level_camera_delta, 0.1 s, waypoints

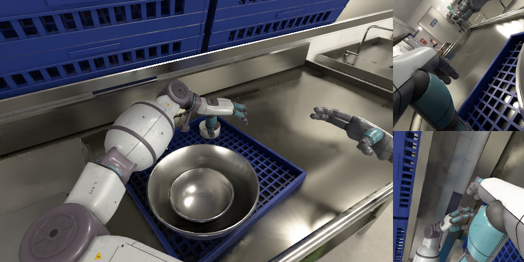R 369 405 503, -96 -23 -15, -17 9 98, 119, tips 21 -44 130, 29 160 131, 6 161 131. L 91 505 658, 30 91 29, -93 35 -13, 106, tips 21 5 153, 30 -122 155, 6 -121 155. Camera 630, -3 62 78, 100 5 0

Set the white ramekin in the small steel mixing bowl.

R501500500500500501500t501499499m500500500 L467521548482503515499t500500500i500500500m500501500
